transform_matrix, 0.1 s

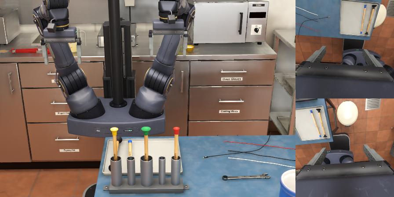R 418 -154 376, 0 0 -100, 0 -100 0, 110. L 381 232 392, 0 0 -100, 0 -100 0, 110. Base. Camera 1844 174 847, -92 -1 -40, -1 100 -1
right matrix: 1.000 0.000 -0.003 0.418 0.000 -1.000 0.000 -0.154 -0.003 0.000 -1.000 0.376; gripper: 0.110
left matrix: 1.000 0.000 0.000 0.381 0.000 -1.000 -0.001 0.232 0.000 0.001 -1.000 0.392; gripper: 0.110
base: 0.000 0.000 0.000

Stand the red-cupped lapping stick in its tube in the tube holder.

right matrix: 1.000 0.000 -0.001 0.419 0.000 -1.000 0.000 -0.154 -0.001 0.000 -1.000 0.376
left matrix: 0.999 0.000 0.040 0.397 0.000 -1.000 0.001 0.232 0.040 -0.001 -0.999 0.377; gripper: 0.070
